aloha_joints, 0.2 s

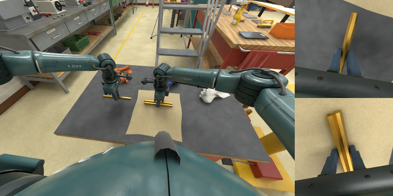R joints 80 9 -101 71 -95 75 -26, 501 -2 816, 0 1 -100, 100 -1 -1, 29. L joints 92 45 -109 96 -91 72 -39, 482 227 856, 1 1 -100, -100 0 -1, 14. Torso joints 380. Base. Head 7 49. Camera 107 10 1305, 65 8 -75, 13 -99 0
[1.608, 0.778, -1.911, 1.670, -1.588, 1.258, -0.676, 0.13, 1.405, 0.149, -1.755, 1.232, -1.652, 1.315, -0.454, 0.27, 0.380, 0.000, 0.000, 0.000, 0.126, 0.854]

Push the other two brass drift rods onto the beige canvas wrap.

[1.610, 0.779, -1.910, 1.672, -1.588, 1.259, -0.675, 0.09, 1.405, 0.149, -1.754, 1.233, -1.652, 1.315, -0.454, 0.21, 0.380, 0.000, 0.000, 0.000, 0.126, 0.854]
